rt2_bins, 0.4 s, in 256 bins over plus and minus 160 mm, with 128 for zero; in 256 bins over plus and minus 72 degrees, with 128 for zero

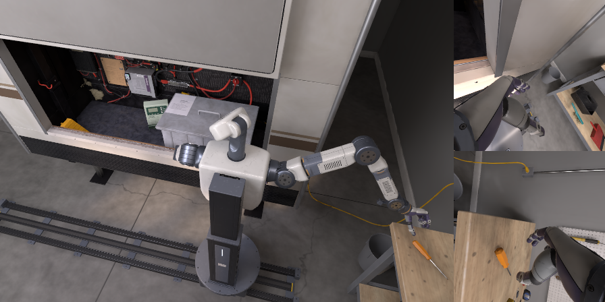R 83 -896 308, -56 -52 -64, 68 -74 0, 70, tips 15 4 124, 24 89 126, 6 89 125, -10 40 66, -21 39 60. L 212 -129 204, -50 -68 -53, -86 34 38, 92, tips 15 7 125, 21 -100 126, 4 -100 125, -13 -101 121, -28 -99 105. Base. Camera -754 -139 1536, 65 15 -74, 24 -97 2

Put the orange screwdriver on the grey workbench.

0 151 149 163 128 128 128 67 128 128 128 128 128 128 128 128 128 128 128 128 128 128 128 128 128 128 128 128 128 12 128 128 128 128 128 128 128 128 128 128 128 128 128 128 128 128 128 128
